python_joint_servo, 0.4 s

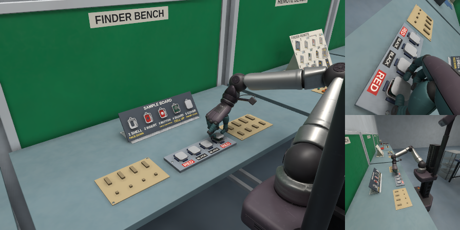R joints 75 60 84 104 -25 64 -76, 439 -34 33, 0 0 -100, 2 100 0, 17, tips 17 24 106, 18 69 108, 6 45 64, -10 42 58, -22 41 53. Torso joints 523. Base. Camera -222 682 625, 72 -53 -46, -60 -80 -1
arm.servo_j([1.304, 1.044, 1.466, 1.822, -0.435, 1.125, -1.330])
arm.gripper.move(0.017)
arm.move_thumb(0.017, 0.024, 0.106)
arm.move_index(0.018, 0.069, 0.108)
arm.move_middle(0.006, 0.045, 0.064)
arm.move_ring(-0.010, 0.042, 0.058)
arm.move_little(-0.022, 0.041, 0.053)
torso.move(0.523)
base.move(0.000, 0.000, 0.000)

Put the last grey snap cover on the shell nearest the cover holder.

arm.servo_j([1.298, 1.060, 1.434, 1.837, -0.453, 1.087, -1.329])
arm.gripper.move(0.015)
arm.move_thumb(0.017, 0.025, 0.106)
arm.move_index(0.018, 0.068, 0.108)
arm.move_little(-0.021, 0.041, 0.053)
